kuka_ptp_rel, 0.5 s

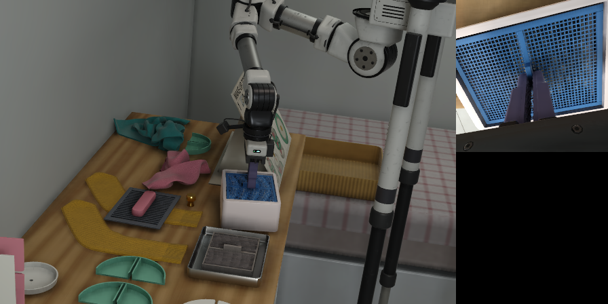R joints 4 103 -111 133 -95 66 -79, 426 288 89, 1 0 -100, 44 -90 0, 5. Torso joints 672. Base. Camera -194 1901 870, 36 -85 -38, -90 -42 8

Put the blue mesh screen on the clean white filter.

PTP_REL {A1 -0.57, A2 -0.96, A3 -1.54, A4 -0.57, A5 -1.58, A6 -0.52, A7 0.36}
GRIP(44.9)
